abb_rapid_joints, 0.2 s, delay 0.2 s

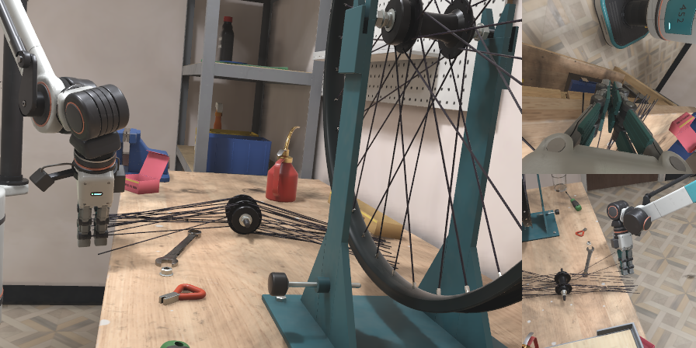R joints 10 37 132 16 114 -61, 568 -28 -4, -35 32 -88, -73 49 48, 5. Torso joints 18. Camera 1303 -673 275, -52 84 -15, 84 54 10
MoveAbsJ [10.0,36.9,132.5,16.4,113.7,-61.5], vmax, fine, tool0;
g_MoveTo 5.2;
Set_torso [18.2];

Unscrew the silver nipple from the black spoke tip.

MoveAbsJ [9.4,35.2,132.6,14.7,110.7,-61.0], vmax, fine, tool0;
g_MoveTo 0.0;
